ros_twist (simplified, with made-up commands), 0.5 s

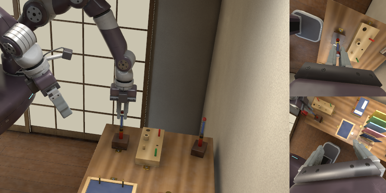R 340 -128 349, 34 27 -90, 61 -79 -1, 94. L 456 186 142, -1 0 -100, 98 18 -1, 14. Base. Camera 697 -997 898, -12 87 -49, 98 17 7

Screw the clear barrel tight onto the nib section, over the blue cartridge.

right_twist: {linear: {x: 0.000, y: 0.000, z: 0.000}, angular: {x: 0.00, y: 0.00, z: 0.00}}
right_gripper: {position: 0.094}
left_twist: {linear: {x: -0.001, y: 0.001, z: -0.002}, angular: {x: 0.00, y: 0.00, z: -2.08}}
left_gripper: {position: 0.010}
cmd_vel: {linear: {x: 0.000, y: 0.000}, angular: {z: 0.000}}
